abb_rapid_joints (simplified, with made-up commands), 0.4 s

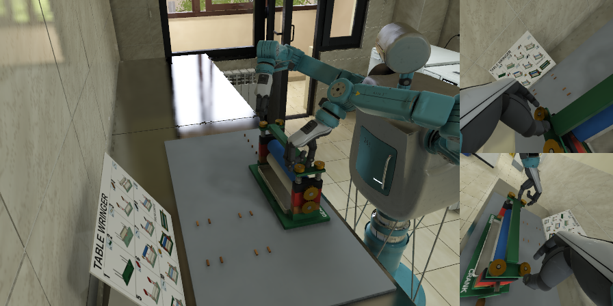R joints 123 49 -87 100 111 -69 -4, 511 -154 240, 1 1 -100, 54 84 1, 22, tips 15 21 124, 15 73 125, 6 43 74. L joints 143 37 -112 114 86 -74 80, 513 147 212, 0 0 -100, -100 -9 0, 22, tips 15 -21 125, 15 -73 126, 6 -43 74. Torso joints 242. Base. Camera 889 865 713, -21 -84 -50, -97 25 -2
T_ROB_R: MoveAbsJ [123.5,48.9,-87.4,99.8,110.7,-69.1,-3.5], v10, fine, tool0;
T_ROB_R: g_MoveTo 22.0;
T_ROB_R: Set_thumb [14.8,21.1,124.1];
T_ROB_R: Set_index [15.1,73.0,125.1];
T_ROB_R: Set_middle [6.1,43.3,74.0];
T_ROB_L: MoveAbsJ [143.5,37.0,-112.2,113.8,86.2,-74.2,80.4], v10, fine, tool0;
T_ROB_L: g_MoveTo 21.8;
T_ROB_L: Set_thumb [15.3,-21.2,124.6];
T_ROB_L: Set_index [14.8,-72.7,125.6];
T_ROB_L: Set_middle [6.0,-43.1,74.2];
Set_torso [241.6];
Set_base [0.0,0.0,0.0];

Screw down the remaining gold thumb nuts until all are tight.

T_ROB_R: g_MoveTo 22.2;
T_ROB_R: Set_thumb [14.3,21.1,124.0];
T_ROB_R: Set_index [15.0,72.5,125.1];
T_ROB_R: Set_middle [6.1,43.4,74.3];
T_ROB_L: MoveAbsJ [143.5,37.0,-112.2,113.8,86.2,-74.2,80.5], v10, fine, tool0;
T_ROB_L: g_MoveTo 0.0;
T_ROB_L: Set_thumb [16.8,-44.2,118.7];
T_ROB_L: Set_index [17.9,-50.2,119.7];
T_ROB_L: Set_middle [6.0,-43.2,71.8];
